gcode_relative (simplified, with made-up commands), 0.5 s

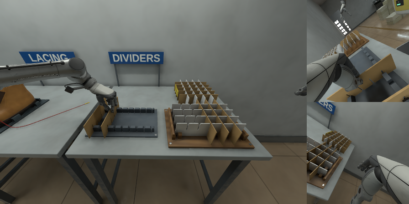R 503 -449 251, 0 0 -100, 100 0 0, 104, tips 9 -10 133, 25 112 135, 7 113 135, -11 113 131. L 570 305 78, 1 -5 -100, -13 99 -5, 0, tips 18 -44 133, 18 -56 136, 7 -47 73, -11 -43 65. Base. Head 9 33. Camera 142 13 438, 82 13 -55, 15 -99 0

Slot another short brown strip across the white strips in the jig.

T2 G91 G1 X-0.7 Y0.2 Z38.3 A0.0 B0.1 C0.5 S0.6
T2 M100 (middle) 0.0 -1.1 -4.9
T2 M100 (ring) 0.0 -2.1 -3.8
